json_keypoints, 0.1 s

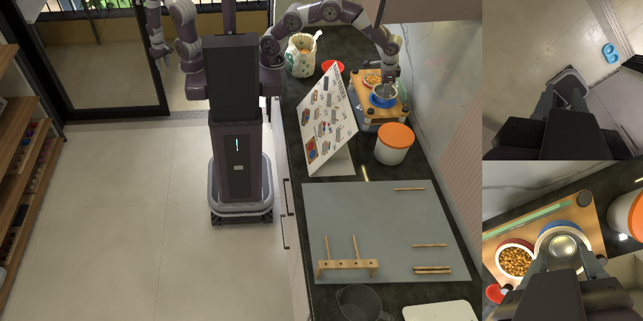R -161 -655 171, -2 -12 -99, -98 18 0, 64. L 241 365 64, 1 0 -100, 64 -77 0, 36. Base. Camera -1427 -30 1260, 64 1 -77, -3 -100 -4
{"right": {"points": [-158.9, -640.5, 289.6, -119.8, -662.4, 170.6, -202.6, -647.5, 170.4]}, "left": {"points": [240.0, 365.2, 183.8, 258.6, 343.5, 63.9, 222.6, 387.0, 63.7]}, "base": [0.0, 0.0, 0.000]}

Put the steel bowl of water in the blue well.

{"right": {"points": [-158.9, -640.5, 290.0, -115.2, -663.2, 171.0, -207.3, -646.7, 170.8]}, "left": {"points": [240.0, 365.2, 183.8, 258.7, 343.6, 63.9, 222.6, 387.0, 63.7]}, "base": [-0.1, 0.0, 0.000]}
